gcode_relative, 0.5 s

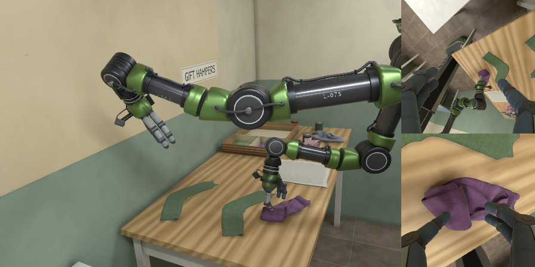R 501 -70 845, -8 -32 -94, -22 -92 33, 56, tips 0 -38 145, 12 35 146, -12 35 146. L 716 330 1217, -42 -21 -88, 76 -62 -21, 100, tips 0 59 145, 12 -58 147, -12 -58 147. Base. Camera 163 1040 1500, 49 -82 -29, -87 -49 -8

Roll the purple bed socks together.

T1 G91 G1 X4.1 Y26.7 Z15.2 A9.9 B-2.3 C-0.2 S55.7
T2 G91 G1 X0.0 Y0.0 Z0.0 A0.0 B0.0 C0.0 S100.2
